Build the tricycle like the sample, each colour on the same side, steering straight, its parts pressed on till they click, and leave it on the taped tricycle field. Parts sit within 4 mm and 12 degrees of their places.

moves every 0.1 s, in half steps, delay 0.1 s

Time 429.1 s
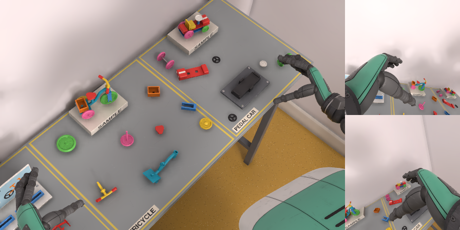C559 R584760429414544526512469594096t515488623i521606624m504606625r487607622l472604602e642803333 L452748344534538586584528454096t515512623i521394624m504394625r487393622l472396602e498792241

hold
B502497503
B507489512
B514477525
B522466537
B528457546
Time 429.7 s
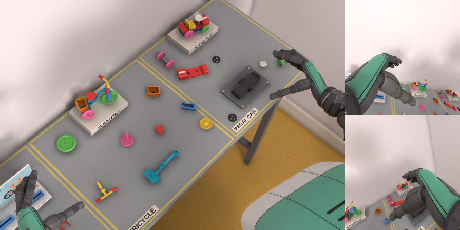C559 R580759434413544522508469595096t515488623i521606624m504606625r487607622l472604602e644803339 L453748342530538588586528458096t515512623i521394624m504394625r487393622l472396602e502792243

B533451553
B536447558
B537446560
B536447559
B534450556
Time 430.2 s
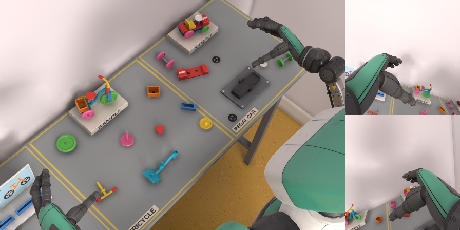C559 R567760461410544504489469595096t515488623i521606624m504606625r487607622l472604602e647803377 L460747346512538592593528476096t515512623i521394624m504394625r487393622l472396602e526792256

L499500499 B530456549
B524464540
B517474529
B510485517
hold
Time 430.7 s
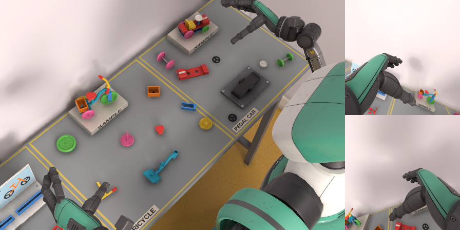C559 R552760479411544490475470592096t515488623i521606624m504606625r487607622l472604602e644803410 L464747349498539592595528490096t515512623i521394624m504394625r487393622l472396602e544792271

hold
hold
hold
hold
hold
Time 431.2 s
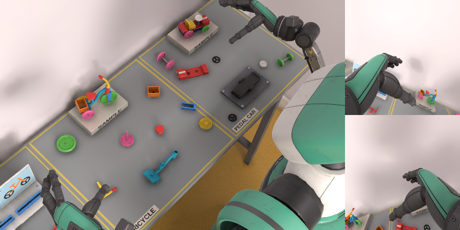C559 R552760478411544490475469592096t515488623i521606624m504606625r487607622l472604602e643803412 L464748348498538592595528490096t515512623i521394624m504394625r487393622l472396602e545792271

R499498499499500501500
R496492493497498506500
R490484487491494511500e503498506
R483476483487492518500e507496510
R479468478480488525500e508496511
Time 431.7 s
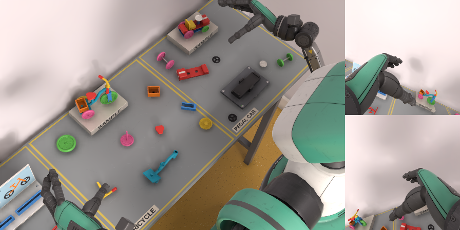C559 R550758476409538486474472592096t515488623i521606624m504606625r487607622l472604602e643803412 L464748348498538592595528490096t515512623i521394624m504394625r487393622l472396602e545792271

R478460471473484532500e508496511
R476452464466480536500e508494514
R477446461458478540500e510492516
R479440462450474543500e511492517
R485436462440470547500e512490519
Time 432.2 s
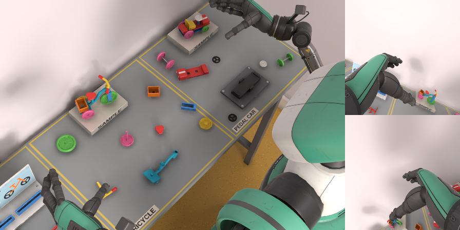C559 R544744467406502466466490593096t515488623i521606624m504606625r487607622l472604602e645801415 L464747348498538592595528490096t515512623i521394624m504394625r487393622l472396602e545792271

R492432466431466550500e514490520
R498434475423462550500e514488523
R502436484414458547500e514486526
R504440496406454544500e512484527
R508446509398452544500e512484530
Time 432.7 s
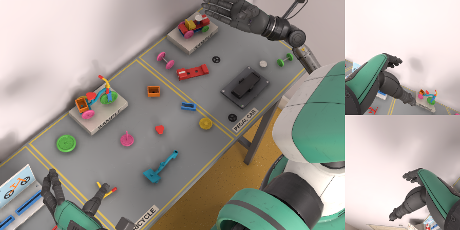C559 R544725461432438460434527570096t515488623i521606624m504606625r487607622l472604602e649798421 L464747348498538592595528490096t515512623i521394624m504394625r487393622l472396602e545792271

R507456521393448542500e511484531
R501468533389446538500e508482534
R492478541386444535500e504478538
R487488544384444532500
R478498544385444528500
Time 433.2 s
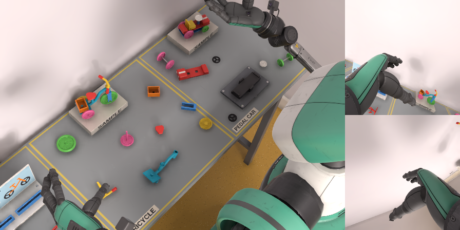C559 R545715470467408520406532496096t515488623i521606624m504606625r487607622l472604602e651793430 L464748348498538592595528490096t515512623i521394624m504394625r487393622l472396602e545792271

R468508539387444524500
R460518531387444521500
R454526522388448517500
R452534513389450513500
R450542504390454507500
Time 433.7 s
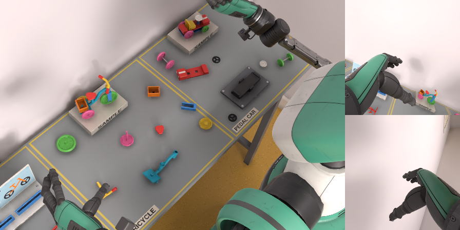C559 R535721481457455578420479444096t515488623i521606624m504606625r487607622l472604602e650785442 L464748348498538592595528490096t515512623i521394624m504394625r487393622l472396602e545792271

R453550492390458501500
R458556482391464497500
R464560474394470491500e495460532
R472562466398476487500e498458533
R482562462400482483500e504456530
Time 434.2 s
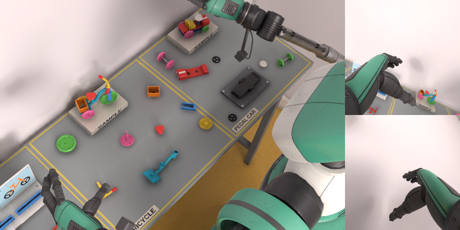C559 R523738477433532567435432467096t515488623i521606624m504606625r487607622l472604602e648776452 L464747348498538592595528490096t515512623i521394624m504394625r487393622l472396602e545792271

R492562457403486480500e504458527
R501556455410492479500e507458524
R509554455417496475500e507460521
R515544455423500475500e507462516
R520538455430502474500e507466513
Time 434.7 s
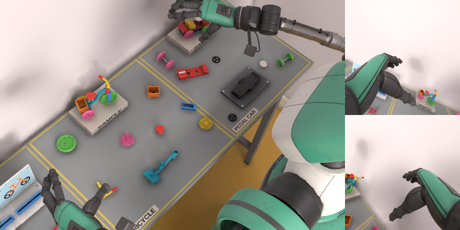C559 R523755464441579514423439518096t515488623i521606624m504606625r487607622l472604602e649765458 L464748348498538592595528490096t515512623i521394624m504394625r487393622l472396602e545793271

R523532458435504474500e507470513
R525528462442506475500e507472510
R525522465449506477500e507476507
R524516471456506478500e506478506
R523512475464506480500e503482506
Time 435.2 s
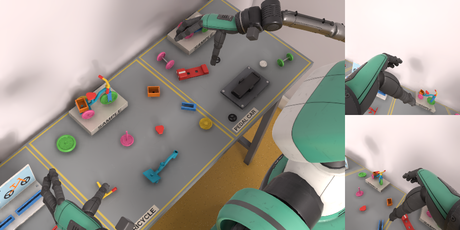C559 R530763452459586472415474546096t515488623i521606624m504606625r487607622l472604602e651758461 L464747348498538592595528490096t515512623i521394624m504394625r487393622l472396602e545792271

R519508479472506483500e504486504
R514506483479504487500e503490503
R511504489485502490500e501492501
R507502493492502494500
R503498497496500499500
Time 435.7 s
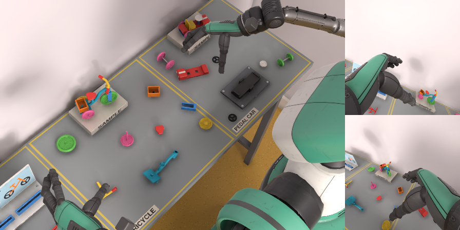C559 R535764447468583455415496553096t515488623i521606624m504606625r487607622l472604602e652754462 L464747348498538592595528490096t515512623i521394624m504394625r487393622l472396602e545792271

hold
R499500501500500500500
R499500501
hold
Li499500500m500505500r500501500
Li497500500m500529496r500518501l500505503
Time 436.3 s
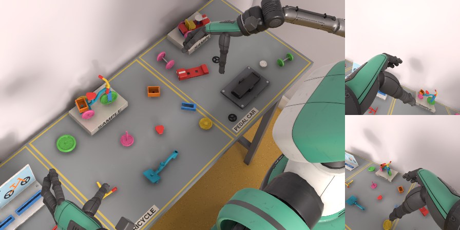C559 R535765447468583454415496553096t515488623i521606624m504606625r487607622l472604602e652754462 L464748348498538592595528490096t515512623i521394624m504394625r487393622l472396602e545792271

Li496500500m501553477r501547490l503533506
Li495500500m502552460r502562461l507560489
Lm502531456r502544450l507557460
Lm501511471r502517458l502529455
Lr501502480l500505470
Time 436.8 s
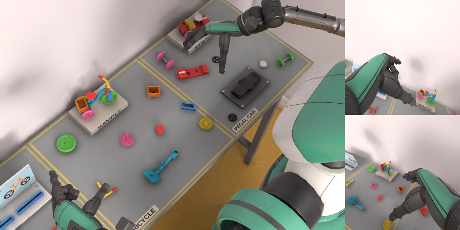C559 R535764447468583454415496553096t515488623i521606624m504606625r487607622l472604602e652754462 L464748348498538592595528490072t515512623i516395624m506454587r489458587l478456591e545792271

Ll500499489
Lm500500499r500501497l501500496
Ll501500498
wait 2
Rr500499500
Ri501500500m501500500r500480501l501492504
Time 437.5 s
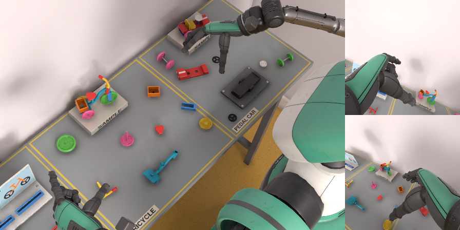C559 R535764447468583454415496553096t515488623i521606624m504606625r487607622l472604602e652754462 L464748348498538592595528490072t515512623i515395624m506457574r490460566l479461560e545792271

Ri502500500m502500500r501448487l503463506
Ri502500500r502437457l507439486
Rr502458447l506447460
Rr502486461l505474456
Rr501499487
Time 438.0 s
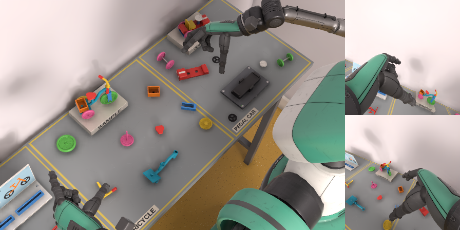C559 R535764447468583454415496553096t515488623i523606624m506606625r489540583l478543589e652754462 L464748348498538592595528490072t515512623i515395624m506457574r490460566l479461560e545792271

Rr500500498
Rr500500498
Rl500500498
hold
Rr500500498l500500498
Rl500500498
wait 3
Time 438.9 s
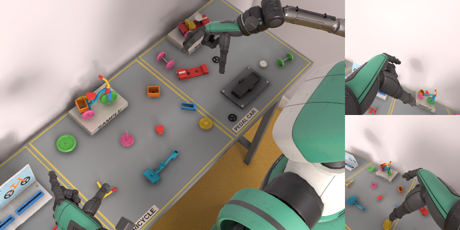C559 R535764447468583454415496553096t515488623i523606624m506606625r490540566l479539560e652754462 L464748348498538592595528490072t515512623i515395624m506457574r490460566l479461560e545792271

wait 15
R489514503500494500500t500503501i501494501m500497500 L500506520490500504500t500497501i500508502
R474534508501486499500t500508501i501489501m500492500 L499516542477502508500t500492502i500514502
R455558516501476499500t500512501i500486501m500488500r500501500 L505530565460504514500t500489501i500516501
R442574523503468497500t500512500i500488500m500488500 L512542581449504516500t500488501i500512500
R436584526503466497500t500511500i500496500m500488500 L517548589442504520500t500490500i500510500
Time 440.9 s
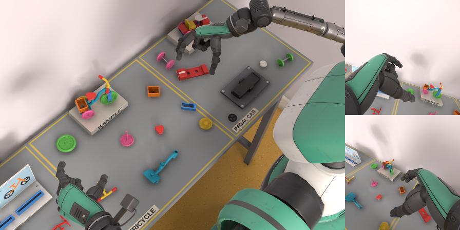C559 R528773449475584451409497542082t515498624i524592626m506596625r490540566l479539560e646759462 L464753358497556583593532482054t515503625i515411626m506457574r490460566l479461560e539789269

R435584525503466497500t500505500i500496500m500495500 L521548588442504520500t500490500i500512500
R439578523503468497500t500505500i500497500m500495500 L523544578446502519500t500490500i500510500
R445572520504470499500t500506500i500498500m500499500l500500499 L524542571450502518500t500490500i500505500
R447568520504472499500t500516499i500494500m500494499r500500498l500500498 L526544564452502516500t500491500i500502500e395432538
R449568519503472497500t500504500i500498500m500498500r499500500l500500499 L527546557453502515500t500499499i500506499e420484575
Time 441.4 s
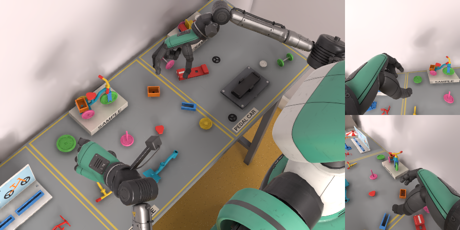C559 R514793455492585448401499513063t515509624i524586626m506587625r490540566l478539560e624768459 L470766377486587548587534464032t515487625i515423626m506457574r490460566l479461560e513772267

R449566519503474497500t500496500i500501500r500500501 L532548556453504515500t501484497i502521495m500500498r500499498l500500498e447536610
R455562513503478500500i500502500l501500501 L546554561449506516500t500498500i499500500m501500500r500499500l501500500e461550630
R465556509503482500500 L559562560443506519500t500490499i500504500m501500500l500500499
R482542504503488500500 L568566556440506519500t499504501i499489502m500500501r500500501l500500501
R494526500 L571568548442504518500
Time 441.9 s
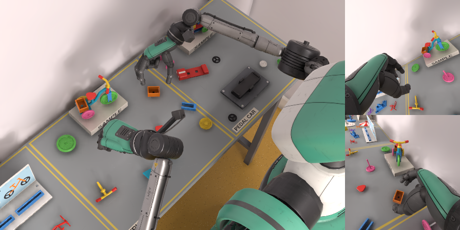C559 R503809458504586449400500492062t515508624i524585626m506585625r490540566l479539560e603769454 L480781390472596506581527447018t515477624i515432625m507457574r490459565l479461559e499776294

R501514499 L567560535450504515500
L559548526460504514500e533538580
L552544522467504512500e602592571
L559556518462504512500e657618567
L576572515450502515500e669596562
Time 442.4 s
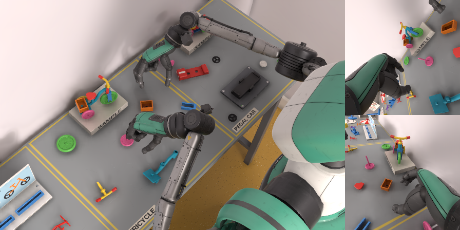C559 R502812458505586450400500491062t515508624i524585626m506585625r490540566l479539560e601769453 L494794397460587471576514437025t515481624i515425625m506457574r490460566l479461560e507787320

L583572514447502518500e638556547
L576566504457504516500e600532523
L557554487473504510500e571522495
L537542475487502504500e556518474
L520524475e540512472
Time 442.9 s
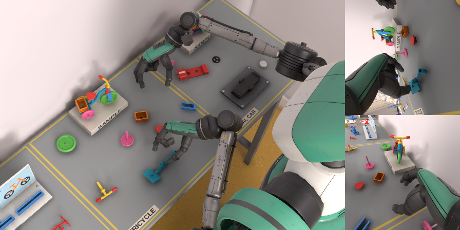C559 R503812458504586449400500492062t515508624i524585626m506585625r490540566l479539560e601770453 L512809396450566445574500432025t515481624i515425625m506457574r490460566l479461560e538802328

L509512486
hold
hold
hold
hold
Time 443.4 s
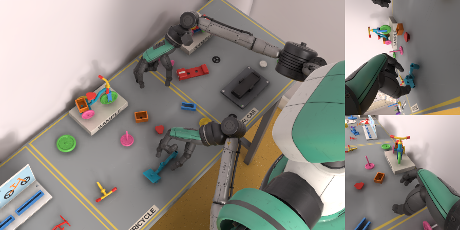C559 R502812458504586449400500492062t515508624i524585626m506585625r490540566l479539560e601769453 L513812394449566444574499432025t515481624i515425625m506457574r490460566l479461560e543804325

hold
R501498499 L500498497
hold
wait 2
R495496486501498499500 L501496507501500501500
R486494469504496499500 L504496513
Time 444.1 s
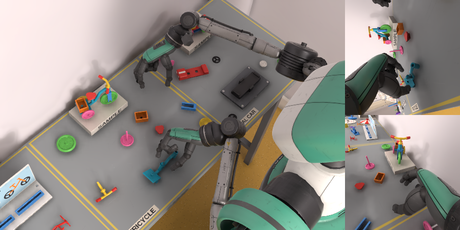C559 R503812458504586450400500492062t515508624i524585626m506585625r490540566l479539560e601769453 L513812394449566445574500432025t515481624i515425625m506457574r490460566l479461560e543804325

R478490449507494502500 L504496510501500501500
R473488435510490502500
R469486425510488502500
R469486425510490502500
R475494437508492500500
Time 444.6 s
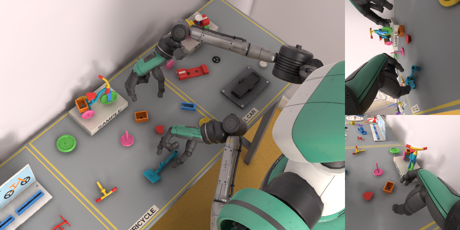C559 R496809443508590456401501484062t515508624i524585626m506585625r490540566l479539560e598770451 L514811395449566445574501432025t515481624i515425625m506457574r490460566l479461560e544804326

R484502455506494500500
R490510473503496500500e493500496
R499516487e500502500
R501512499
hold
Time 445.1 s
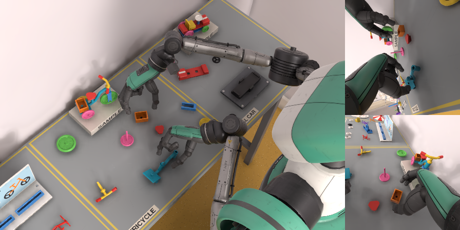C559 R493811435509591460402501480062t515508624i524585626m506585625r490540566l479539560e595771449 L514811395449566445574501432025t515481624i515425625m506457574r490460566l479461560e544804326

R500500500
hold
R501502499t500504500i500498500m501497500 L500502500t500496500i500502500
R501510499t500506500i500496500m501495500 L497510497t500494500i500504500
R501520496t500506500i500496500m500495500 L494518494t500494500i500505500
R502526493t500505500i500495500m500495500 L492524491t500495500i500504500
R502526493t500504500i500495500m500495500 L492526491t500496500i500504500
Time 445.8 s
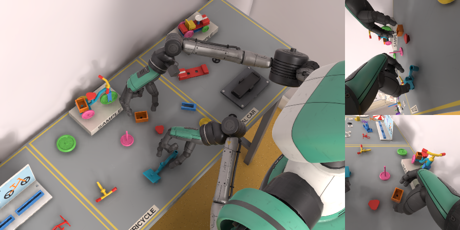C559 R494813434509591460402501480054t515513624i524582626m507581625r490540566l479539560e595772449 L513813395449566445574501432018t515476624i515428625m506457574r490460566l479461560e544804325

R501522496t500504500i500495500m500495500 L496520493t500496500i500504500
R501514499t500504500i500495500m500495500 L497514494t500496500i500505500
R501506499t500504500i500495500m500495500 Lt500496500i500505500
Rt500504500i500494500m500495500 Lt500496500i500505500
Rt500504500i500494500m500495500 Lt500496500i500505500
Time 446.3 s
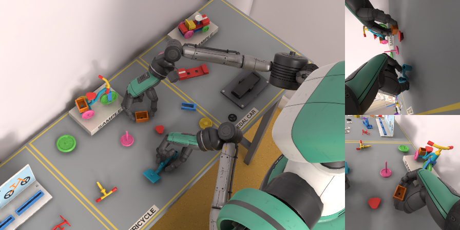C559 R494818433509591460402501480040t515519624i524574626m506573625r490540566l479539560e596774447 L512818393449566445574501432009t515470624i515435625m506457574r490460566l479461560e544805322

Rt500504500i500494500m500495500 Lt500496500i500505500
Rt500501500i500499500m500499500 Lt500495500i500505500
Rt500509499i499496499m500497499r500500498l500500499 Lt500495500i501505500
Rt501517496i499493498m500494497r500500497l500500497 Lt500495500i501505500
Rt501521494i499490497m499491496 Lt500495500i501505500
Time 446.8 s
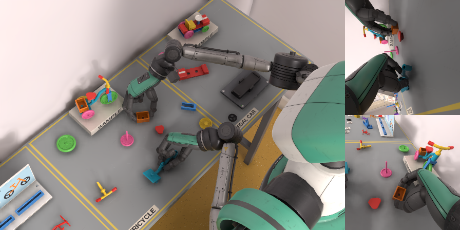C559 R494818433509591460402501480035t515520625i524570626m506570626r490540566l479539559e596774447 L512817393449566445574501432000t515464625i516442626m506457574r490460566l479461560e544805322

Rt502520495r500500497l501500497 Li500502500
Rt502520495i499488497m499489497r500500497l501501497 L500498500t501494498i501506498l500500499
L500488500t501491496i502510496m500500497r500500497l501500497
Rr500500497l500500498 L500478500500502500500
Ri499489498l500500498 L500470506500508497500t500491497i501510497m500500497r500500497l501499497
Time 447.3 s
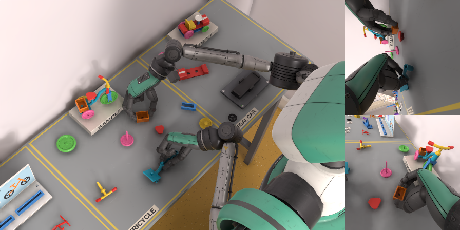C559 R494818433509591460402501480033t515522624i524569625m506569625r490540561l479540555e596774447 L512817393449566445574501432000t515460624i517446626m506457573r490460565l479461559e543805322

Rr500500497l500500498 L500470511499518493500m500500497r500500497l501500497
L498478521497538489500m500500497l500500498
L495488530497554483500t501490497m500500497r500500497l500500498
Rr499501498l500501499 L494492534496562479500i502510496m500500497r500500497l500500498
L494492537496564479500t502487496i502512496m500500497l500499498e462492475
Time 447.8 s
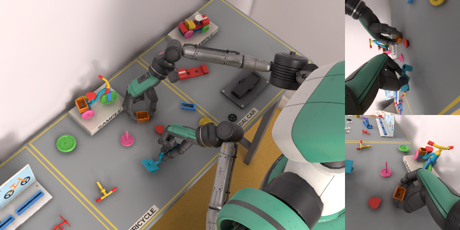C559 R494818433509591460402501480033t515522624i524569626m506569625r491540558l479540552e596774447 L511811398442569457555494416000t515460624i516447626m506457568r490460560l479461555e540804320

L492492538496564479500t502485495i502514495m500500497r500499498l500499498e456490478
L492494538496564479500t503484494i503515494
Rr500502499l500501499 L492492538496564479500t503482493i504518492m500499498r499499498l500499499
R501494501 L491492537496564479500t503481492i504519491r499499499l500499499
R508464511 L490492538496566479500i503518491
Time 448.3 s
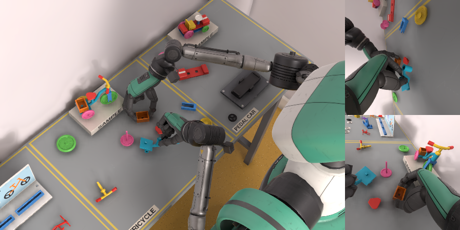C559 R494818433509591460402501480033t515522624i524569626m506569625r490542556l478541551e596774447 L510810409440579488499485401000t515459624i517448625m506456564r490459557l478459552e530802316

R518430521 L490492538495566477500m500499499r500498499
R525408534500498500500 L490492538496564476500
R531408540500496500500 L490494538496564476500
R532422550500492500500 L488494539496564479500
R530446557500490500500 L487492541496564479500
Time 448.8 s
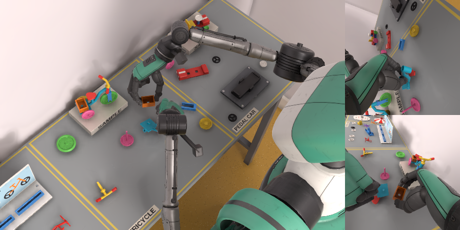C559 R498802439509591460402501479033t515522624i524569626m506569625r490543556l478542551e599769453 L508808420457589514443486419000t516458624i519448625m506455563r490457556l478459551e518796320

R525472554500488500500 L488492542495564477500
R516496543499488499500 L488494542495562477500
R504528518499492499500 L492498535497552480500
R494552494500494500500 L494504525500540486500
R489568472e495520486 L497512511502522493500t504482492i501518492e487478521
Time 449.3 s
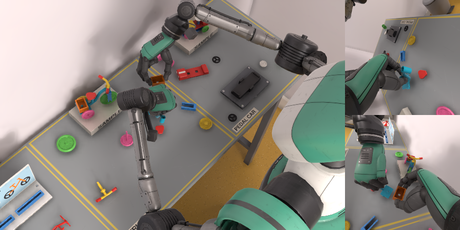C559 R504796451513591461404501471033t515522624i524569626m506569625r490543556l478542551e599764455 L506807430486595526408497460000t515458624i519448625m506455563r490457556l478459551e510786336

R486568463 L497516503t504484494i500515494e489488500
R490544473 L499512499t504490497i500509497
R496518487 Lt504492497i501508497
hold
hold
